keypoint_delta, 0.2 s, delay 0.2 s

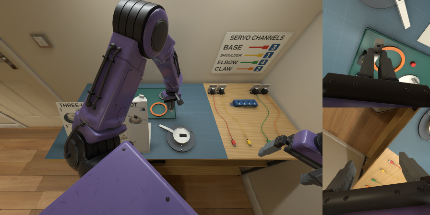R 345 362 79, 0 100 0, -73 0 68, 94. L 55 571 455, -1 100 0, -97 -1 -25, 15. Base. Head 43 52. Camera 1478, 0 79 62, 100 0 0

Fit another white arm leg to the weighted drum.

R500500500 L585504428517499519482499478 B500500500 E500500
